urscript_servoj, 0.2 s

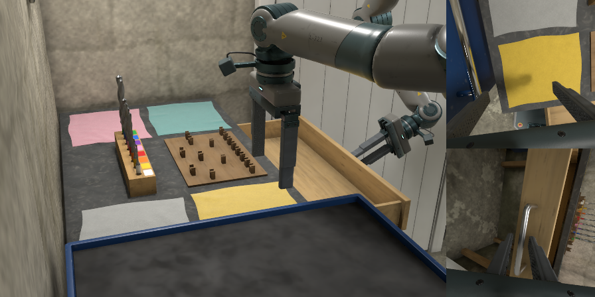R joints 11 38 -121 89 -69 -85 42, 211 -222 720, 85 22 -47, 45 12 88, 32. L joints 46 45 -64 108 60 -92 70, 531 262 954, 0 0 -100, 25 -97 0, 128. Torso joints 916. Camera 656 1120 1378, -4 -91 -41, -100 4 -1
servoj([0.1905, 0.6615, -2.1177, 1.5455, -1.2103, -1.4770, 0.7299]) # right
rq_move(192) # right
servoj([0.8090, 0.7917, -1.1173, 1.8872, 1.0460, -1.5999, 1.2162]) # left
rq_move(0) # left
set_torso([0.916])

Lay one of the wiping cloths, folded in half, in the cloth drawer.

servoj([0.1692, 0.6782, -2.1248, 1.5811, -1.2340, -1.5035, 0.7168]) # right
rq_move(186) # right
servoj([0.8112, 0.7943, -1.1250, 1.8846, 1.0472, -1.5924, 1.1723]) # left
rq_move(10) # left
